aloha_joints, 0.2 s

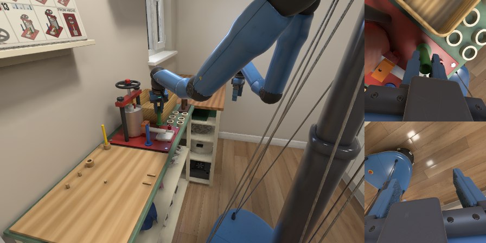R joints 46 1 114 0 -115 -46, 323 -467 142, 0 0 -100, 0 -100 0, 94. L joints -24 37 57 4 -79 -17, 638 -56 124, 19 -17 -97, -66 -75 0, 21. Torso joints 803. Base. Camera 27 688 557, 46 -75 -47, -85 -53 1
[-0.425, 0.638, 0.993, 0.077, -1.382, -0.302, 0.23, 0.803, 0.023, 1.981, 0.001, -2.003, -0.802, 1.00, 0.803, 0.000, 0.000, 0.000]

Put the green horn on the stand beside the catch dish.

[-0.427, 0.639, 0.975, 0.077, -1.364, -0.303, 0.00, 0.803, 0.023, 1.981, 0.001, -2.003, -0.802, 1.00, 0.803, 0.000, 0.000, 0.000]
